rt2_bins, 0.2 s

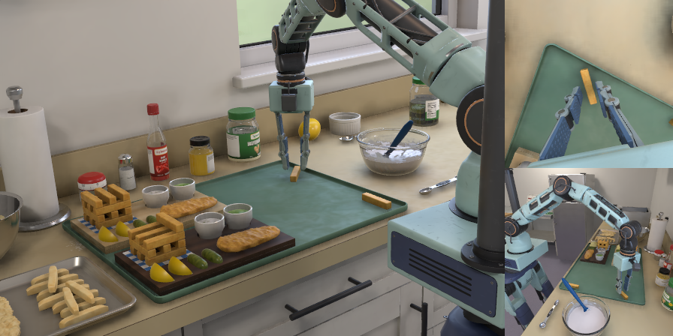R 647 -36 47, -1 0 -100, -67 -74 1, 29. Base. Camera -625 803 541, 82 -47 -32, -51 -86 -6

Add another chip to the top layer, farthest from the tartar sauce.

0 128 127 120 128 128 128 202 128 128 128
